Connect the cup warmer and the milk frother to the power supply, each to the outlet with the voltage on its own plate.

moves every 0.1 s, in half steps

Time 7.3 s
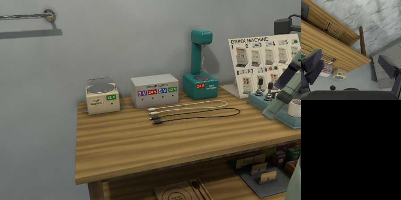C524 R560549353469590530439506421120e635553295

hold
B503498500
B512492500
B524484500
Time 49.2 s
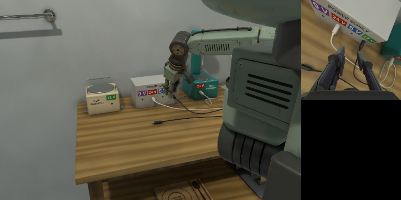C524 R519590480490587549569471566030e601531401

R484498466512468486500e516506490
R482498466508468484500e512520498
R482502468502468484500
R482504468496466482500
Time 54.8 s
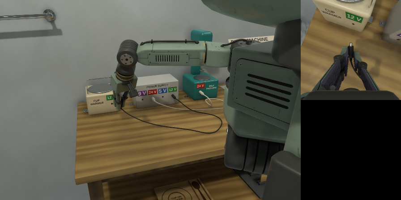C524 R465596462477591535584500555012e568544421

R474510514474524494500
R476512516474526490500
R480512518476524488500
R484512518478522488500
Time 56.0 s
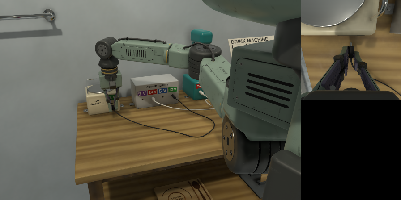C524 R457601470497600509596500526012e539546424

R496498510
R494498518
R494498520
R496500520
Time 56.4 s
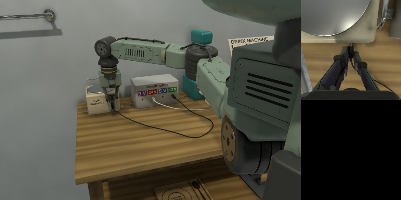C524 R456601473497600508596500526012e536547424

R496500518
R494500516
R494500514
R494500514
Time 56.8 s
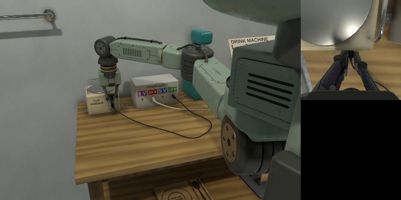C524 R456601476498600507597500526012e533547424

R496500512
hold
hold
R496500512
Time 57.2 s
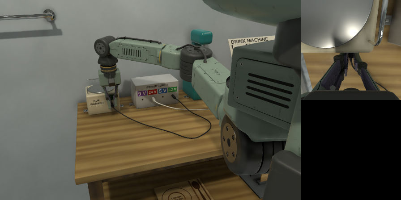C524 R455601477498600508596500526012e533547423

R494500514
R494500516
hold
hold
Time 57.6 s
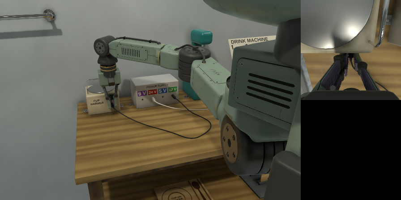C524 R455601477499600506596500526012e531547423

R498500506
R500500496
hold
hold
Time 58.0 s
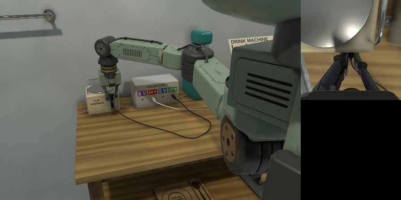C524 R456601476497600509596500526012e534547424

hold
R500498498500500500518
R498498500
hold
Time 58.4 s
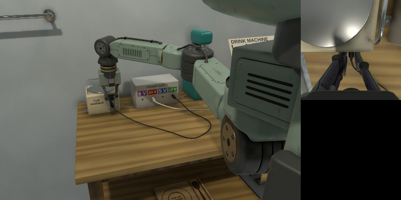C524 R455601476497600509596500526018e534547424

hold
hold
hold
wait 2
R502480494e504482498
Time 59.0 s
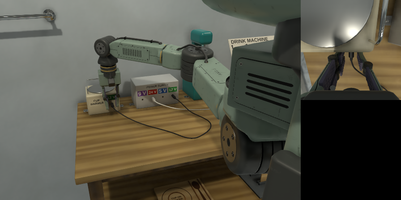C524 R455601476497600509596500526030e533547424

R504460486
R506450480510500508500
R506452476520500516540
R508452472524500520540
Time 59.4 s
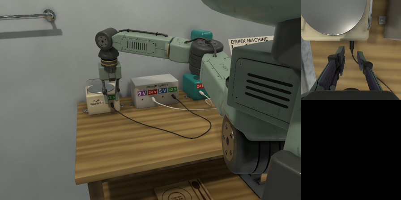C524 R456593473493599514596503526030e542542424

R508454466526500522540e584472493
R508456464528500522540
R510456462528500522536
R510458460526498522500
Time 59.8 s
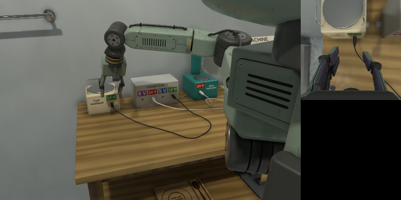C524 R458583466478591534595513528057e560536421

R508462460526498520500
R508464462524500520500
R508466466522500518500e548486482
R508472474518498514500
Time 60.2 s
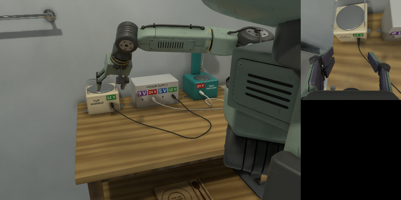C524 R460573456463577552592523532080e573534417

R504480480514498510500
R502490490508500506500
hold
R500500500
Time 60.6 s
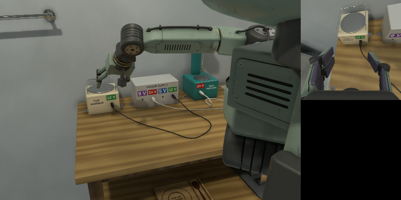C524 R461570454459571558591525534080e576533416

hold
hold
hold
hold
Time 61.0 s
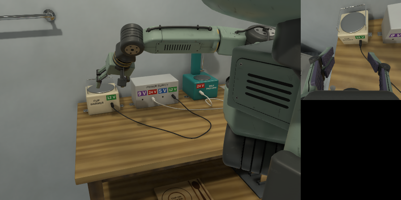C524 R461570454459571557591525534080e576533416

hold
hold
hold
hold
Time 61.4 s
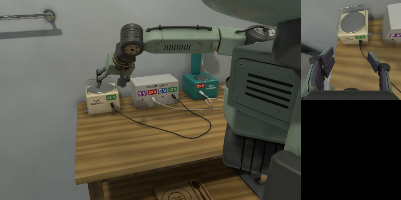C524 R461570454459571557591525534080e576533416

done
